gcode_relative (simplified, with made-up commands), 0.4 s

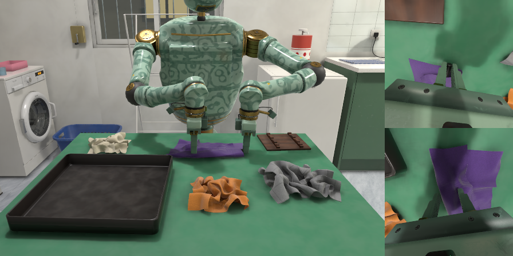R 497 -6 41, -4 -2 -100, -100 -4 4, 44. L 461 182 20, 0 -2 -100, 100 -4 0, 12. Base. Camera 1461 57 479, -93 -7 -36, -7 100 -1

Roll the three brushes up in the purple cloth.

T1 G91 G1 X-10.0 Y-3.8 Z23.8 A0.2 B-1.8 C0.0 S46.3
T2 G91 G1 X0.0 Y0.0 Z0.0 A0.0 B0.0 C0.0 S4.6
